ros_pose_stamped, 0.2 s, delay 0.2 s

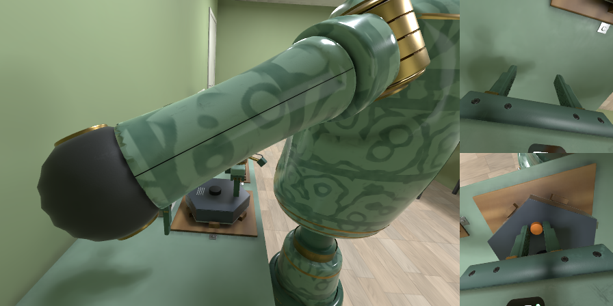R 289 -65 87, -2 -1 -100, -34 94 0, 26. L 402 250 123, 0 0 -100, -94 -35 0, 70. Base. Camera 81 569 512, 33 -86 -38, -92 -38 6
right_pose: {position: {x: 0.2891, y: -0.0652, z: 0.0874}, orientation: {x: 0.175, y: -0.984, z: 0.003, w: 0.011}}
right_gripper: {position: 0.0256}
left_pose: {position: {x: 0.4023, y: 0.2498, z: 0.1230}, orientation: {x: 0.820, y: -0.572, z: -0.002, w: 0.000}}
left_gripper: {position: 0.0704}
base: {forward: 0.0000, left: 0.0000, turn_left: 0.000}

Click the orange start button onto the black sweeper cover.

right_pose: {position: {x: 0.2842, y: -0.0939, z: 0.1247}, orientation: {x: 0.175, y: -0.984, z: 0.003, w: 0.011}}
left_pose: {position: {x: 0.4022, y: 0.2499, z: 0.1230}, orientation: {x: 0.820, y: -0.572, z: -0.001, w: 0.000}}
base: {forward: 0.0000, left: -0.0001, turn_left: 0.000}
